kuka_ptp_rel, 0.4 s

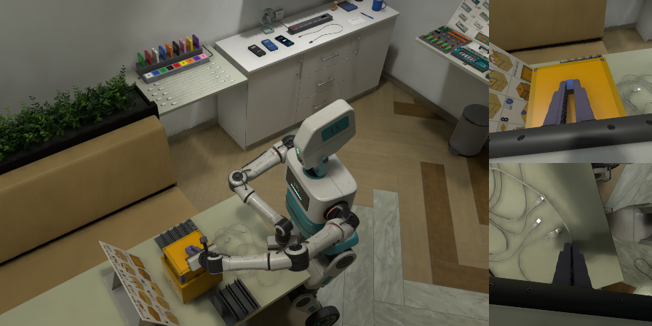R joints 81 -9 -100 103 -101 83 42, 254 107 36, 0 0 -100, -95 32 0, 2. L joints 107 23 -122 56 -12 53 -74, 651 32 246, 17 -77 -62, -98 -22 0, 13. Torso joints 309. Base. Camera 886 1101 1906, -28 -63 -72, -92 39 2

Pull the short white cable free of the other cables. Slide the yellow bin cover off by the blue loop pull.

R: PTP_REL {A1 -2.23, A2 -0.95, A3 -2.90, A4 1.57, A5 -2.95, A6 -1.29, A7 5.73}
R: GRIP(24.3)
L: GRIP(0.0)
